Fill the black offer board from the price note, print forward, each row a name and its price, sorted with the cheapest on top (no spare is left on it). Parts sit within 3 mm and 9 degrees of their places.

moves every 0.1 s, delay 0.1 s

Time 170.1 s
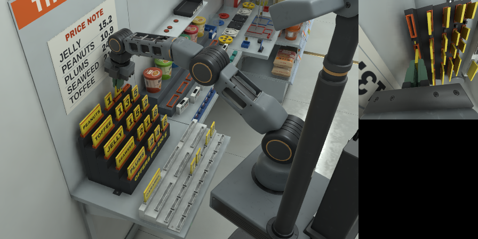C541 R440703530482598507590519461005e520650482

hold
hold
R500501500
R500503499
R500504499
R499504500
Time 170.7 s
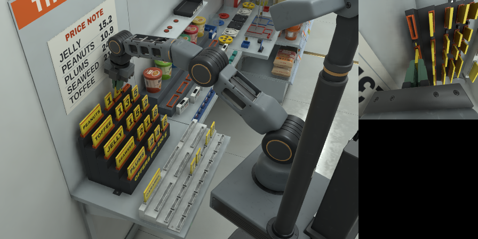C541 R439705530482598508590520461005e520650482

R499505501
R499506501
R499505500
hold
hold
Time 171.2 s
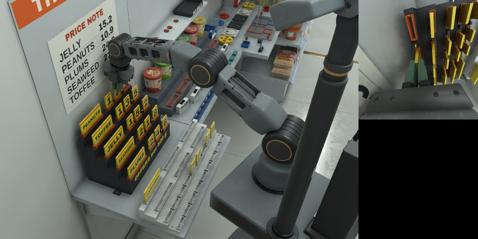C541 R438708530482598508590520461005e519652482

R500500500501500500510
R500500500501500500508
hold
hold
R500500500500500501500
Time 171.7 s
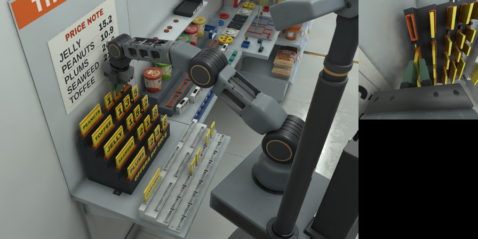C541 R438708530482598509590520461015e520651482

R498500501501500505500
R496500502504500509500
R495500503505500510500
R495499502505499510507
R497491502503500507500
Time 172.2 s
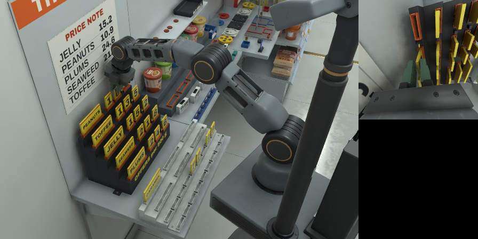C541 R437708531469594513587533463013e523645480

R500481501
R513488498
R528504495
R539516494500499499500
R543522494499499498500
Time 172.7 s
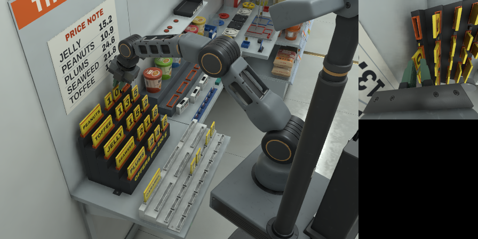C541 R442705531465593515585538463017e528638478

R545525494498500497500
R546525493498500495500
R546525493497500493500
R546525494496500491500
R546525494496501491500
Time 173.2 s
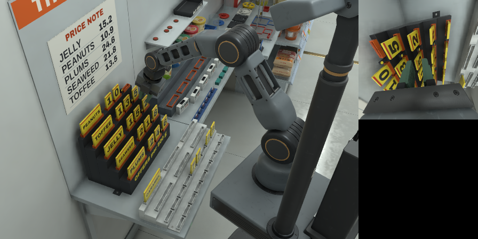C541 R469719527473596511588529462020e540628476

R546526494496500491500
R545525494495500490500
R545526494495500490500
R546526494496500491500
R546526493497500492500
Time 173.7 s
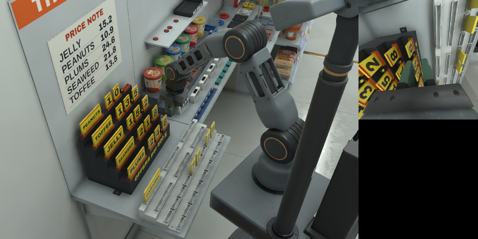C541 R492732525489599504591512460020e544627478

R545525493497500494500
R544525494498500495500
R541525494499500497500
R537524494499500498500
R529520495
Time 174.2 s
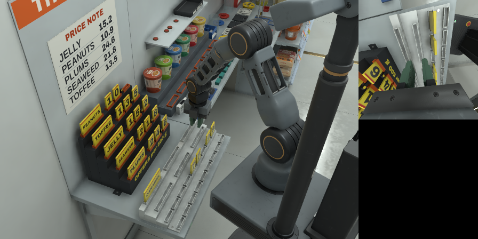C541 R517746522499600500592501460020e548627483

R520515497
R511509498
hold
hold
hold
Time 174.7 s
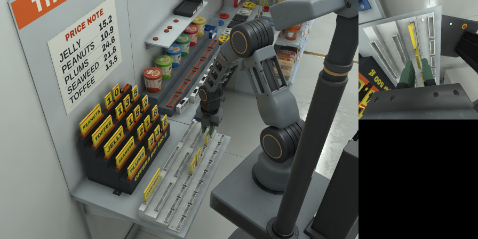C541 R526753521500600500592500460020e550629487

hold
R501505501
R501511501500501500493
R501512501
R501510500
R500506500
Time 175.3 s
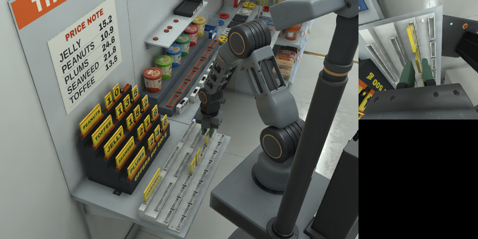C541 R527756521500600500591500459020e549631489

hold
hold
R500499500501500500487
hold
hold
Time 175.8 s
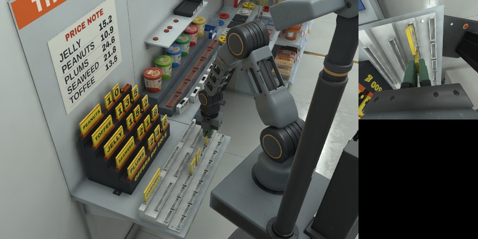C541 R527758521500600501591500459005e548632490

hold
R500498500
R500489500
R499478500
R489472504
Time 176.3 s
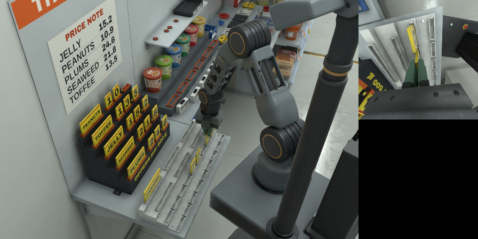C541 R527755521500600501591500459005e549631489

R477471508
R467470512
R463468513500500501500
R462467513501500503500
R461468513501500504500
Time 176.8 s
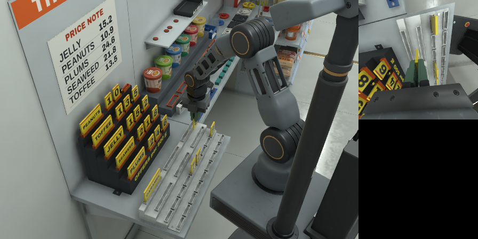C541 R511738526499600501591501459005e549626481

R460469513501500504500
R460469513502499504500
R461468513502500505500
R461468513502500505500
R460469513502500505500
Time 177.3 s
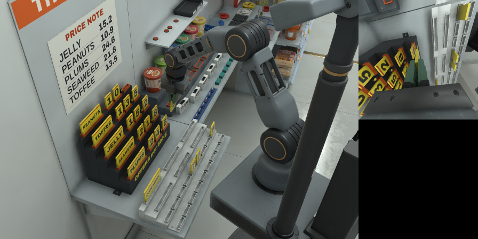C541 R487718533490599504591510460005e544627479

R459470513503500505500
R458471514503500505500
R458473514502500504500
R457475515501500503500
R456479516501500503500
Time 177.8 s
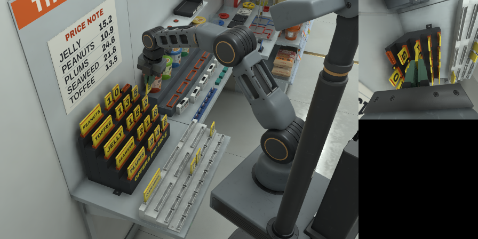C541 R466704539484598507590518461005e538633481

R457488516
R461498514
R473509510
R486515506
R495510503
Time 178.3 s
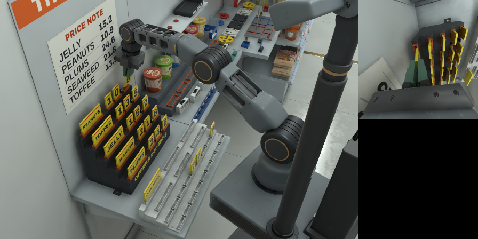C541 R447702546482598508590520461005e523653489

hold
hold
hold
R499500500
R499501500
R499503500
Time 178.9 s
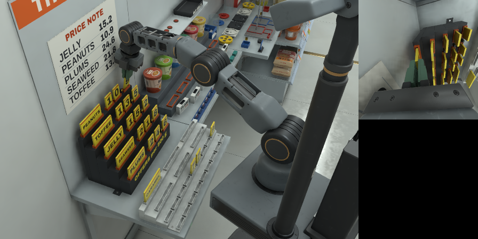C541 R446704546481598508590520461005e522656490

R499504500
R499505500
R499506500
R499505500
hold
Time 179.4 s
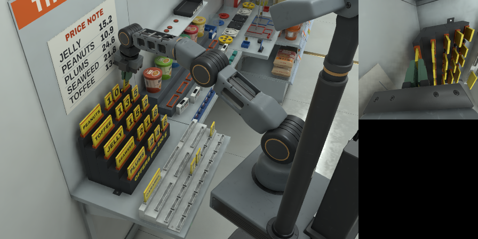C541 R445706546481598508590520461005e522657490

hold
R500501500500500500510
R500501501500500500508
hold
R500500500500500500500
hold
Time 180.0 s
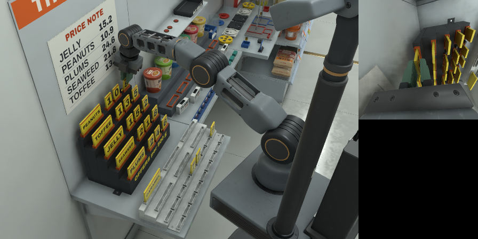C541 R445707546482598508590520461013e521657490

hold
R499501501501500502500
R496502502503500507500
R495502503505500510500
R495501503505500510500
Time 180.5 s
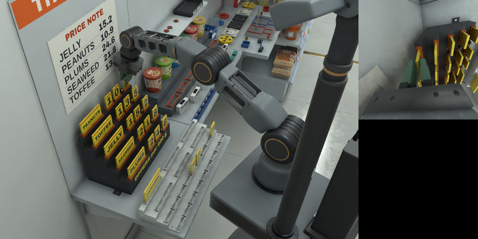C541 R444707546475596511588527462013e523654489

R496497502504500508507
R498486501502500505500
R503476498
R514473494
R527476489500500499540
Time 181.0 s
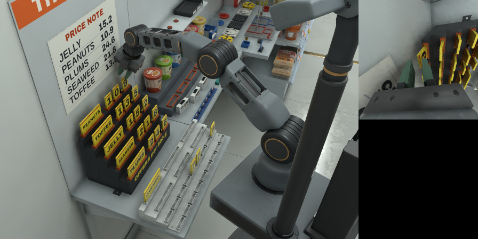C541 R444701546465593515585538463020e527647487

R539483483499500497540
R546491480497500494540
R549497479495500490540
R551500478493500486540
R551502478492500484538
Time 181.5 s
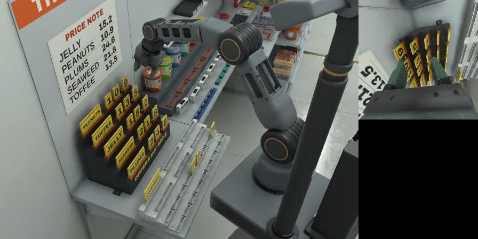C541 R467694537476596511589527462060e541629478

R550503479492500484500
R546504480494500487500
R540503482496500490500
R531502486497500494500
R520502492498500497500
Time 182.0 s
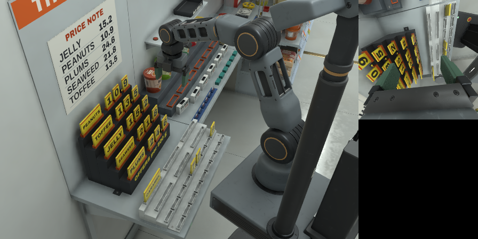C541 R493696526499600501592502460094e552620470

R509502497
hold
R500500500
hold
hold
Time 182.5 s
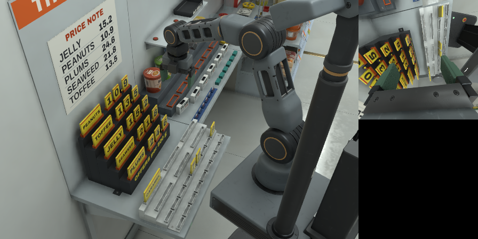C541 R496696526500600500592500460094e553619470

hold
hold
hold
hold
hold
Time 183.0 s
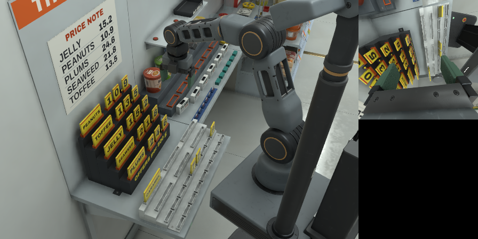C541 R496696526500600500592500460094e553619470

hold
hold
hold
hold
hold
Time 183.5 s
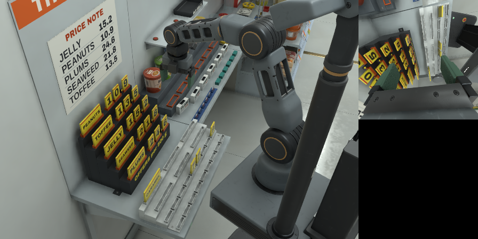C541 R496696526500600500592500460094e553619470

hold
hold
hold
hold
hold
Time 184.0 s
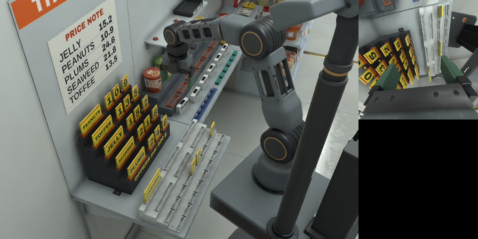C541 R496696526500600500592500460094e553619470

hold
hold
hold
hold
hold
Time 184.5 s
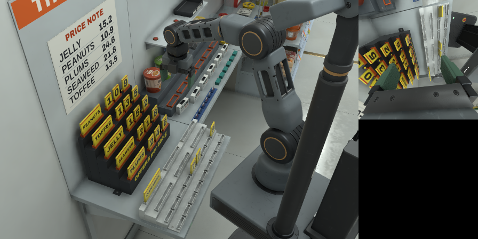C541 R496696526500600500592500460094e553619470

done
